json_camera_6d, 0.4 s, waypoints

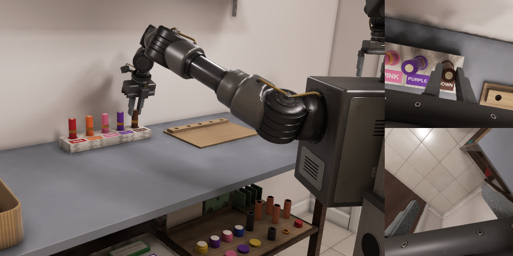R 679 -204 1478, -5 96 29, -98 0 -18, 110. L -211 -61 1448, -23 84 50, 79 -14 60, 23. Base. Camera 460, 5 -96 -29
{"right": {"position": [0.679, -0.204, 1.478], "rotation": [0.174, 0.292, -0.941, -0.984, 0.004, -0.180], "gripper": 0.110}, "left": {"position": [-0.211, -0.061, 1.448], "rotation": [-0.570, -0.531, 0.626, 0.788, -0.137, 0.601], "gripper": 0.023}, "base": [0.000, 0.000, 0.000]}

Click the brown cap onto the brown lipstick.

{"right": {"position": [0.682, -0.202, 1.476], "rotation": [0.174, 0.294, -0.940, -0.983, 0.002, -0.181], "gripper": 0.110}, "left": {"position": [-0.213, -0.042, 1.453], "rotation": [-0.572, -0.524, 0.631, 0.788, -0.137, 0.600], "gripper": 0.000}, "base": [0.000, 0.000, 0.000]}
